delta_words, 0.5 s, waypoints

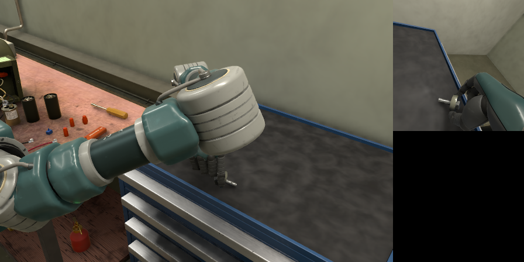R 48 493 641, 18 98 1, 9 0 -100, 18, tips 15 24 124, 16 71 125, 7 45 63, -10 42 56, -22 42 51. Camera 529, 0 51 86, 100 1 0

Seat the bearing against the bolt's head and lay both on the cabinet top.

R left 3 down 12 away 1 tipaway 1 cw 3 tipright 6 close 15t502520495i502481495m500500500r500500500l500500500
